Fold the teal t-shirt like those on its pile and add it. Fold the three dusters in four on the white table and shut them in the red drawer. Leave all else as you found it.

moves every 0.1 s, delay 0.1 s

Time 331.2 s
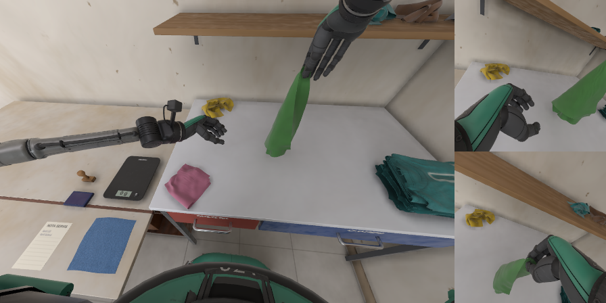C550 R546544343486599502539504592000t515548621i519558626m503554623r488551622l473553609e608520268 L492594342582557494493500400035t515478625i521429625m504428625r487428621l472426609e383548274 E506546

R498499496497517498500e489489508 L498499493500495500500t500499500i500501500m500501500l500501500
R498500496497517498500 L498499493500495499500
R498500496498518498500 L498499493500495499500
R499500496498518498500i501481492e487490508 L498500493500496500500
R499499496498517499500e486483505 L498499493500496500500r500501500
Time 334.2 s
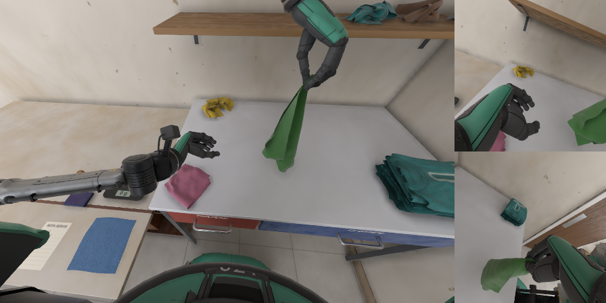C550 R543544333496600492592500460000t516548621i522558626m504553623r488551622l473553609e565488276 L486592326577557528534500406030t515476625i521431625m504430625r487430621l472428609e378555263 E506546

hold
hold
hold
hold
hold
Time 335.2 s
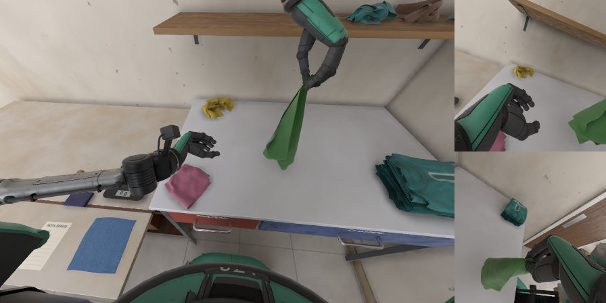C550 R543544333496600492592500460000t516548621i522558626m504553623r488551622l473553609e565488276 L486592326577557528533500406030t515476625i521431625m504430625r487430621l472428609e378555263 E506546

hold
hold
hold
hold
hold
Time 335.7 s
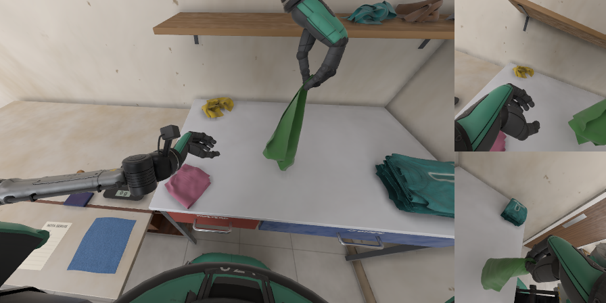C550 R543544333496600492592500460000t516548621i522558626m504553623r488551622l473553609e565488276 L486592326577557528533500406030t515476625i521431625m504430625r487430621l472428609e378555263 E506546

hold
hold
hold
hold
L514499501500499500500t500499500i500501500m500501500r500501500l500502500
L528499503500498500500t500498500i500502500m500502500r500502500
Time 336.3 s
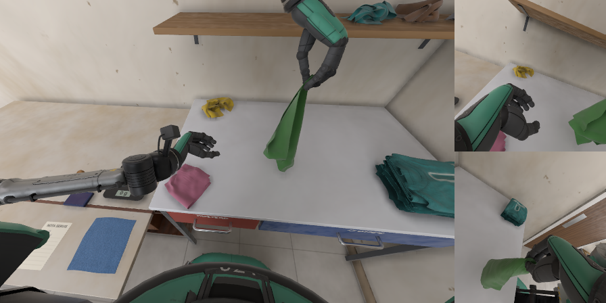C550 R543544333496600492592500460000t516548621i522558626m504553623r488551622l473553609e565488276 L486592326577557528533500406030t515476625i521431625m504430625r487430621l472428609e378555263 E506546

L536499503t500496499m500501500l500502500
L534499503500498500500t500498500i500502500m500502500l500502500e529522530
L532499501500498500500t500497500m500501500r500502500e529519527
L531499500500498500500t501493499i500504499m500502500l500502500e530518524
L529500499500498500500t500499500i500501500m500501500r500502500
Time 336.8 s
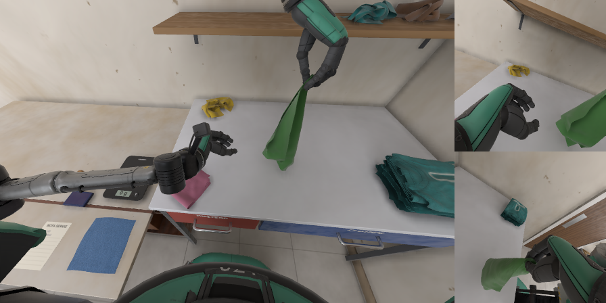C550 R543544333497600492592500460000t516548621i522558626m504553623r488551622l473553609e565488276 L501591328577557530536500407025t515472624i521433625m504433625r487432621l472431609e390565276 E506546

L527500498500497500500t500496499i500503500m500502500
L526501496500494500500t499503500i500500501
L525501494500490500500
L524501491500487500500t500503501i500499500e545520515
L522502490499486500500
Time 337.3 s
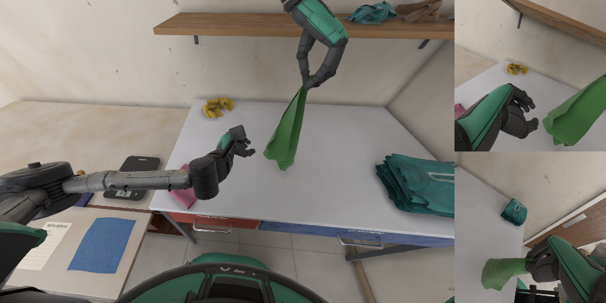C550 R543544333497600492592500460000t516548621i522558626m504553623r488551622l473553609e565488276 L515592327574557537544500410021t515470624i521435626m504435625r487434621l472432610e407576285 E506546

L521501491500486501500
L520502492500487501500
L519502496500488500500
L518502499500489500500
L516502502500490500500e533513494
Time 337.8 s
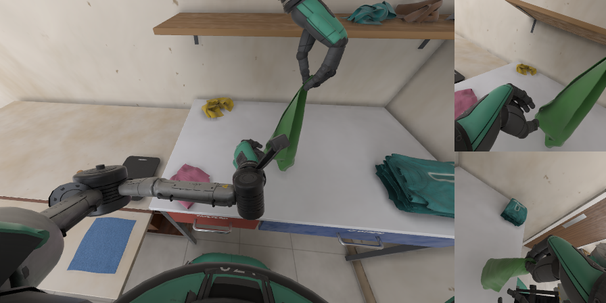C550 R543544333497600492592500460000t516548621i522558626m504553623r488551622l473553609e565488276 L525593324563557552564500423022t515472625i521435625m504435625r487434621l472432610e430584288 E506546

L512502504500491500500e528513492
L507502506500494500500
L503502508
L501501510
L500502512
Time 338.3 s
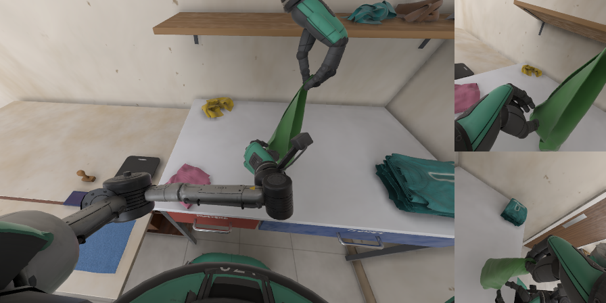C550 R543544333496600492592500460000t516548621i522558626m504553623r488551622l473553609e565488276 L530594326556557560573500431022t515472625i521435625m504435625r487434621l472432610e441588286 E506546

L500502514
L501501514
L501501509
hold
L500500500
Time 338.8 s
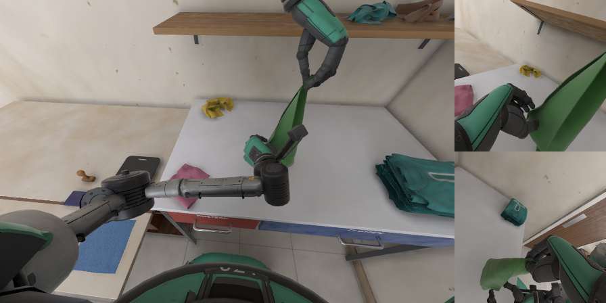C550 R543544333496600492592500460000t516548621i522558626m504553623r488551622l473553609e565488276 L530595332556557560573500431022t515472625i521435625m504435625r487434621l472432610e441587287 E506546

hold
hold
hold
hold
hold
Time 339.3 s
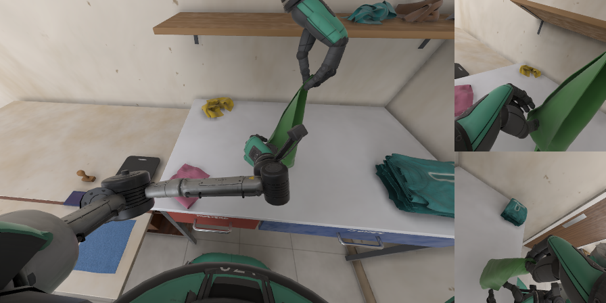C550 R543544333496600492592500460000t516548621i522558626m504553623r488551622l473553609e565488276 L530595332556557560573500431022t515472625i521435625m504435625r487434621l472432610e441587287 E506546

hold
hold
hold
hold
hold
hold
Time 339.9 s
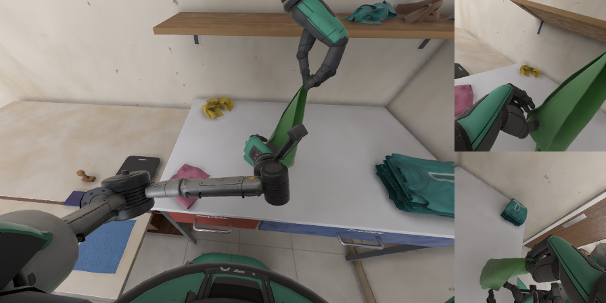C550 R543544333496600492592500460000t516548621i522558626m504553623r488551622l473553609e565488276 L530595332556557560573500431022t515472625i521435625m504435625r487434621l472432610e441587287 E506546

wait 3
Lt500498500i500501500r500503500l500503500
L499500499t500493498i500503499m500501499r500506500l500506500
L498500499t501487496i500507498m500503499l500506500
L498500499t502481493i499510497m500505498
Lt503476490i499513496m500507498
L499500499r500501500
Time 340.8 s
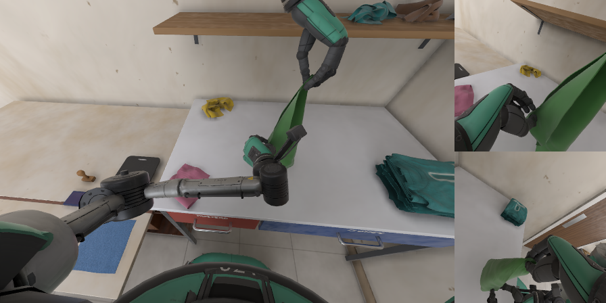C550 R543544333496600492592500460000t516548621i522558626m504553623r488551622l473553609e565488276 L530595332556557560573500431005t516459621i521441624m504438624r487440621l472438610e440587287 E506546

Lt502484493i500511496m501504499r500502500l500501500
Lt502484493i500512495m501504499r500503500l500502500
L500499499t502485493l500503500
Lt502484492i499514495m500504499r500502500
Lm500504499r500502500l501502500
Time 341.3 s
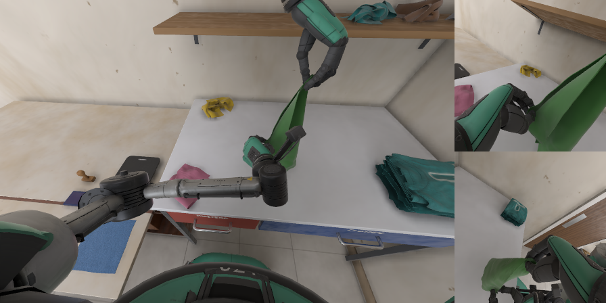C550 R543544333496600492592500460000t516548621i522558626m504553623r488551622l473553609e565488276 L529595332556557560573500431000t517454620i522440624m505443623r487443621l472440610e440587287 E506546

Li498515495
Lt502483492i498515495m500504499l500502500
L499500500i499516495m500504499r500501500
Lt502482491i500516494m500505498
Lt502481490i500517493r500502500l500502500
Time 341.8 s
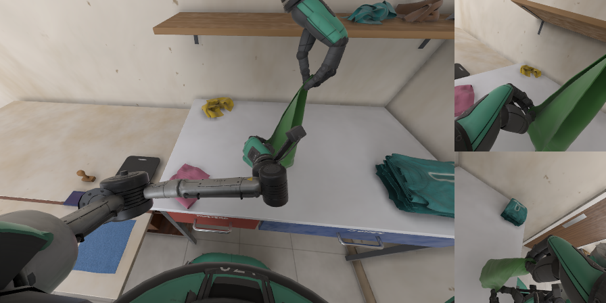C550 R543544333496600492592500460000t516548621i522558626m504553623r488551622l473553609e565488276 L529595332556557560573500431000t516454621i520441625m504444623r487445621l472443610e440587287 E506546

Lm500505498
hold
hold
Lt502480490
hold
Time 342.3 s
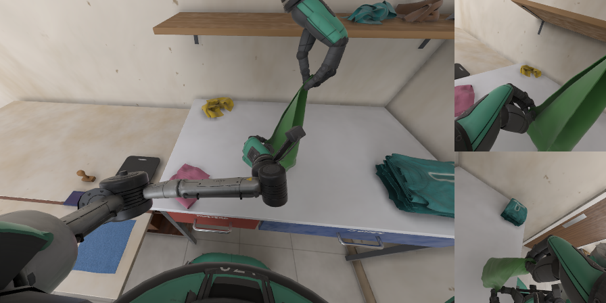C550 R543544333496600492592500460000t516548621i522558626m504553623r488551622l473553609e565488276 L529595332556557560573500431000t517454621i523442625m504445623r487447621l472445610e440588287 E506546

Lm500505498r500501500
Li497517493
hold
Ll500501500
hold
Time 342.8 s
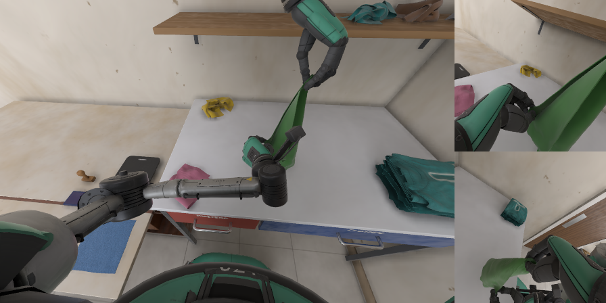C550 R543544333496600492592500460000t516548621i522558626m504553623r488551622l473553609e565488276 L529595332556557560573500431000t516454621i522441625m504446623r487447621l472445610e440587287 E506546

Li499518493
hold
hold
Lt502480490
hold
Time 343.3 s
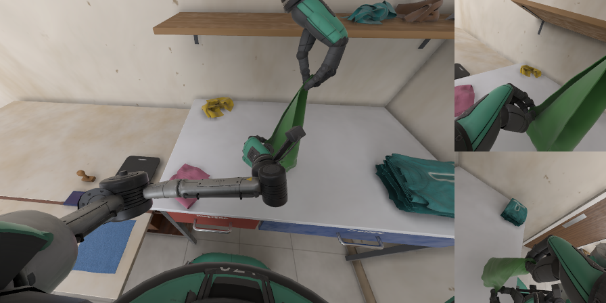C550 R543544333496600492592500460000t516548621i522558626m504553623r488551622l473553609e565488276 L529595332556557560573500431000t517454621i523441625m504446623r487448621l472446610e440587287 E506546

hold
Lm501505498
Lr500501500
hold
hold
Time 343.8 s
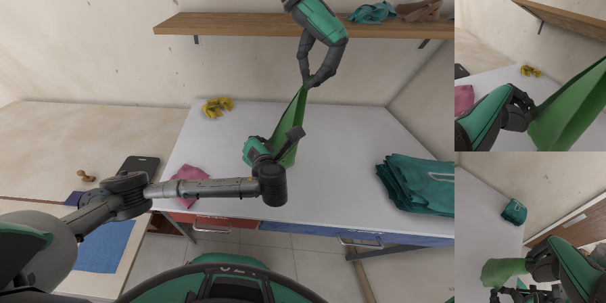C550 R543544333496600492592500460000t516548621i522558626m504553623r488551622l473553609e565488276 L529595332556557560573500431000t517453621i523441626m504446624r487448621l472446610e440587287 E506546

hold
hold
hold
hold
hold
hold
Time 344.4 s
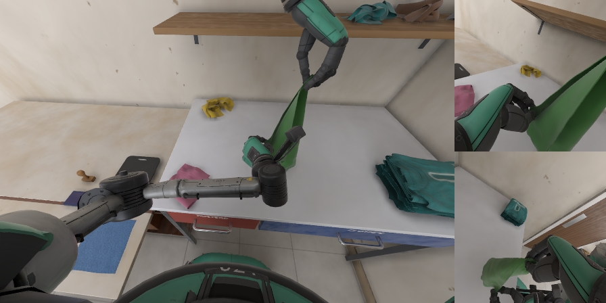C550 R543544333496600492592500460000t516548621i522558626m504553623r488551622l473553609e565488276 L529595332556557560573500431000t517453621i523441626m504446624r487448621l472446610e440587287 E506546

hold
R501501502501496500500 L497498502498502501500
R503503503501491500500 L494496505497505503500
R504504504500488500500 L491495507496507504500e484490506
R504504505500487500500 L491496507496508504500
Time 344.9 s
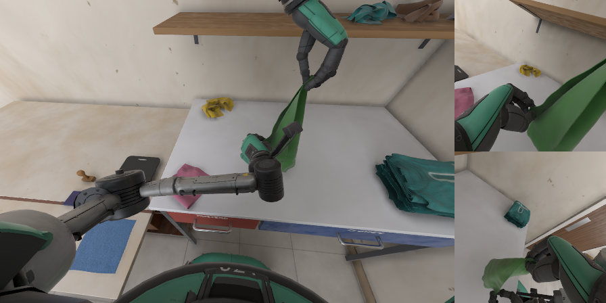C550 R543545334497600492595500468000t516548621i522558626m504553623r488551622l473553609e566488276 L528594333557560556570500428000t517453621i523441626m504446624r487448621l472446610e438587287 E506546

R504504505500487499500 L491496508495509505500
R504505505501486499500 L491496508495509505500
R504505505501485500500e505497495 L490495509496509506500
R505505506500485500500 L490495509496509506500
R505505506500485500500 L491495509496509506500
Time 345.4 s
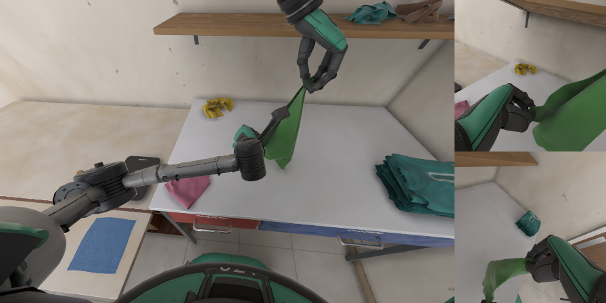C550 R546548337499600492600500491000t516548621i522557626m504553623r488551622l473553609e569487274 L523593337559569542558500419000t517453621i523441626m504446624r487448621l472446610e429582290 E506546

R505505506500485500500 L491494509496510506500
R505505506501484500500 L491494510496510507500
R505506506501483500500 L491494510496510507500e487484506
R505506506501483500500 L492494509497510508500
R505506506501483500500 L492492510497510508500
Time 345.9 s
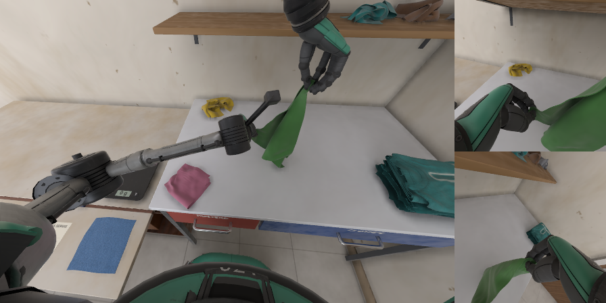C550 R548551340501600492598500519000t516549621i522557626m504553623r488551622l473553609e574487272 L518590341556578527544500410000t517453621i523441626m504446624r487448621l472446610e423577292 E506546

R506506506501483500500 L493492509497511508500i497519493
R506506507500483500500 L492492510497511508500
R506506507500482500500 L493492510497511508500t502479490l500501500
R505506507501482500500e520509497 L494491510498511508500t502479489i499519492m500505498
R506506506501482500500 L494491510498511508500m500506498r500501500
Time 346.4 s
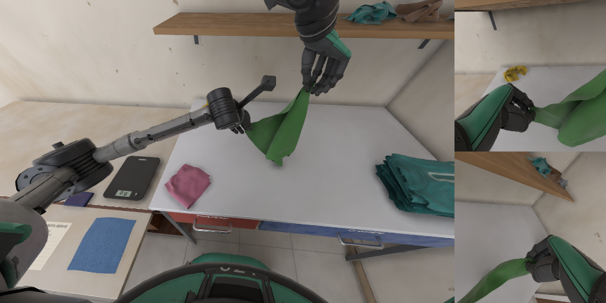C550 R551554344503600493588500548000t516549621i522557626m504554623r488551622l473553609e581488270 L515587345548587513527500404000t516454622i521441626m504446624r487448621l472446610e419570295 E506546

R506507506501483500500 L495490510499511509500t503478489i499520492
R506506507500482500500 L495490510499510509500l500501500
R506506507500482500500e519511496 L496489509499510509500
R506506506500482500500e522515496 L496490509499511508500r500501500
R506507506501483500500e521515496 L497490509500511508500m501506497
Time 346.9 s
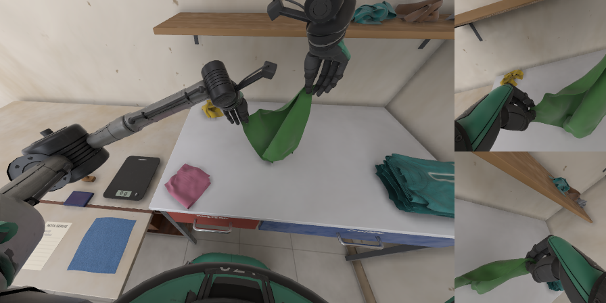C550 R554557347505600495569500572000t515549621i522557626m504554623r488551622l473553609e590493268 L512583350536593503509500400000t517453622i523441626m503447624r487449621l472448610e419563298 E506546

R506507506501483500500e518512494 L497490509500511509500
R506506506501483500500e515509493 L498488508500510509500
R506506506500483500500e514509493 L498489508501510508500
R505506506500483501500e514509493 L499488508501510508500
R505506506500484501500 L499489508501510508500
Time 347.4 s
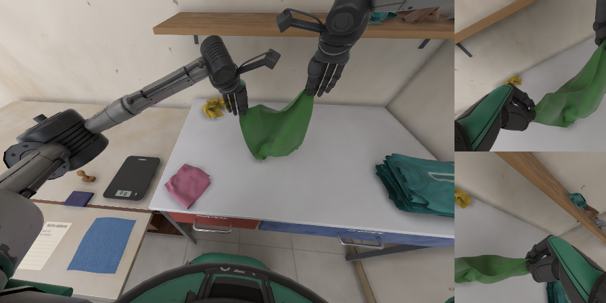C550 R557561350506600497545500589000t515549621i522556626m504554623r488551622l473553609e599499265 L510577354522598498490500400000t517453622i523441626m504447624r487450621l472448610e420557301 E506546

R505505506501484500500m501495498 L500489508501510508500
R506505506501485500500 L499490508502509507500
R506505506500485500500 L499488507502508507500
R505505505500485501500 L499489506502505507500
R504505505500486501500 L500489506502503507500
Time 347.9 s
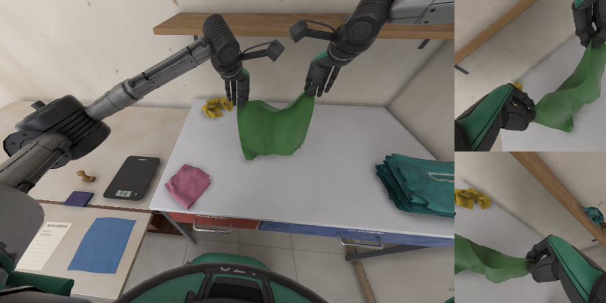C550 R560564354506600499519500598000t515549621i522556626m504554623r488551622l473553609e605504263 L509572358508600498475500403000t517453622i523441626m504447624r487450621l472448610e424551303 E506546

R505505505501487500500 L501490506502501506500
R504504505501487500500 L503489505502500506500
R504504504500487500500 L504490505502500506500
R504504504500489501500 L504491505502500506500
R503502503500493501500e503502497 L503494503
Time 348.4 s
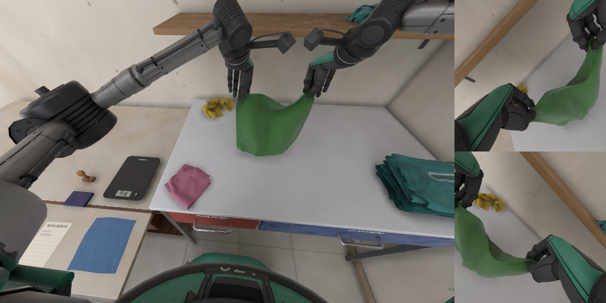C550 R562566356506600500496500600000t515549621i522556626m504554624r488551622l473553609e609509261 L510567361497600501473500404000t517453622i523441626m504447624r487450621l472448610e429546305 E506546

R501501501
hold
hold
hold
hold
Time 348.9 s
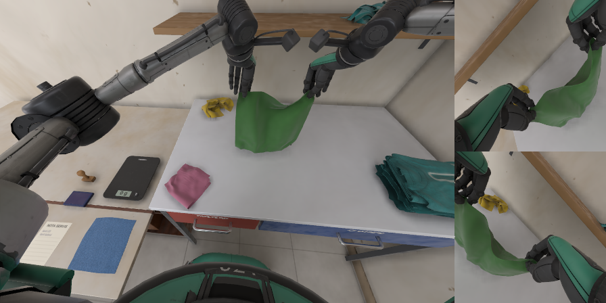C550 R562567357505600501492500600000t515549621i522556626m504554624r488551622l473553609e609509261 L510566362495600502474500404000t517453622i523441626m504447624r487450621l472448610e431544306 E506546

hold
hold
hold
hold
hold
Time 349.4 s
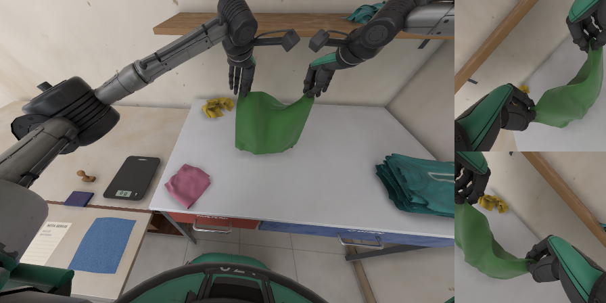C550 R562567357505600501492500600000t515549621i522556626m504554624r488551622l473553609e609509261 L510566362495600502474500404000t517453622i523441626m504447624r487450621l472448610e431544306 E506546

hold
hold
hold
hold
hold
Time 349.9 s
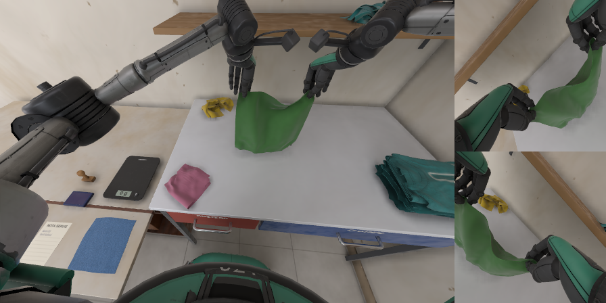C550 R562567357505600501492500600000t515549621i522556626m504554624r488551622l473553609e609509261 L510566362495600502474500404000t517453622i523441626m504447624r487450621l472448610e431544306 E506546

hold
hold
hold
hold
hold
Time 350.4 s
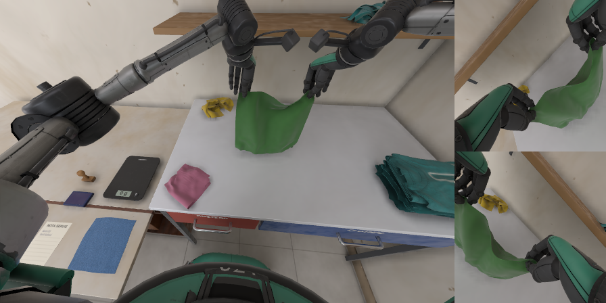C550 R562567357505600501492500600000t515549621i522556626m504554624r488551622l473553609e609509261 L510566362495600502474500404000t517453622i523441626m504447624r487450621l472448610e431544306 E506546

hold
hold
hold
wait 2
R503501502 L500500503
R506501505500501501500 L499501506500499499500
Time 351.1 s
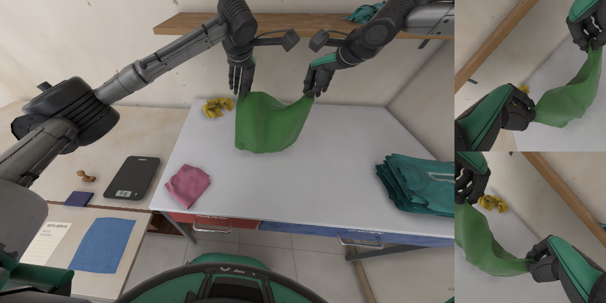C550 R562567357505600501492500600000t515549621i522556626m504554624r488551622l473553609e609509261 L510566362495600502474500404000t517453622i523441626m504447624r487450621l472448610e431544306 E506546

R507502507 L499502508499498498500
R507502508500501502500 L499503509499498498500
R507502507500501502500 L500502508500499498500
R507501507500502502500 L500502508500499498500
R507502507500502502500 L500501507500499498500
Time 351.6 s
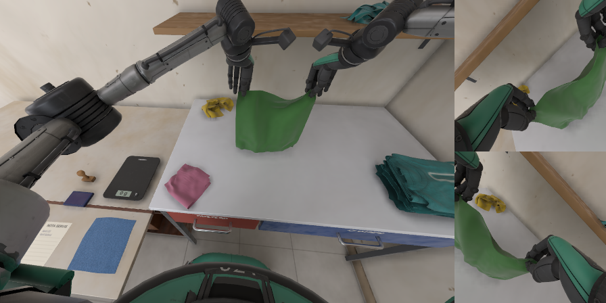C550 R565568360503600500494500600000t515549621i522556626m504554624r488551622l473553609e609511261 L510567365498600501476500403000t517453622i523441626m504447624r487450621l472448610e432545306 E506546

R507502507500501502500 L500501507500499498500e500498500
hold
L499500502
hold
hold
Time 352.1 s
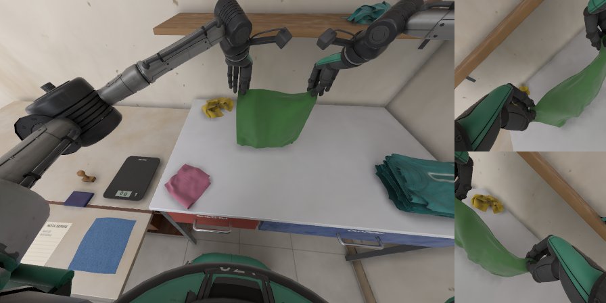C550 R568569362500600500495500600000t515549621i522556626m504554624r488551622l473553609e609512262 L510568368500600501477501403000t517453622i523441626m504447624r487450621l472448610e432545306 E506546

hold
hold
hold
hold
hold
